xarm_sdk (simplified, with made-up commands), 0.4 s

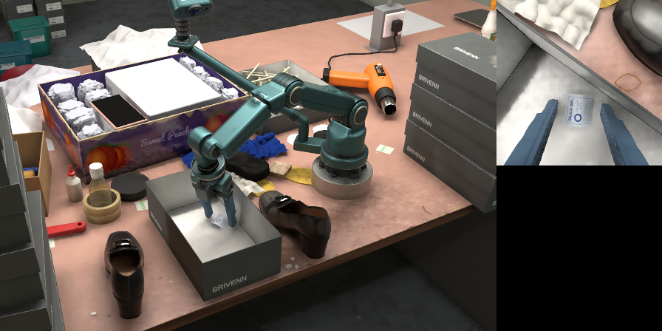R 239 -233 20, -24 6 -97, 25 97 0, 52. Camera 1236 119 850, -80 -23 -55, -28 96 1
arm.set_servo_cartesian([239.3, -233.1, 19.6, 180.0, -14.1, 165.2])
arm.set_gripper_position(552)

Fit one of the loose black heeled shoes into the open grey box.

arm.set_servo_cartesian([255.4, -237.7, 84.8, 179.9, -14.2, 165.3])
